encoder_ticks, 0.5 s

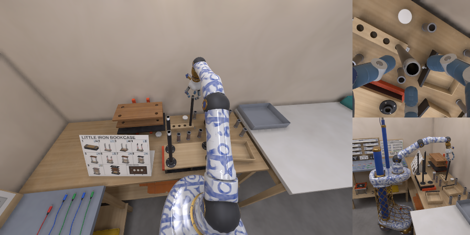R joints 9 51 13 41 -11 75 90, 721 -53 1105, 22 -2 -98, -1 -100 2, 44, tips 0 -30 147, 26 15 147, -26 15 147. Torso joints 583. Base. Head -6 46. Camera 20 143 1609, 70 -7 -72, -10 -100 0
2152,2632,2191,2520,1927,2906,3069,44,0,-30,147,26,15,147,-26,15,147,583,0,0,2048,1983,2568

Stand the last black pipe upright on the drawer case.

2150,2650,2188,2538,1927,2870,3069,44,0,-30,147,26,15,146,-26,15,146,583,0,0,2048,1982,2568
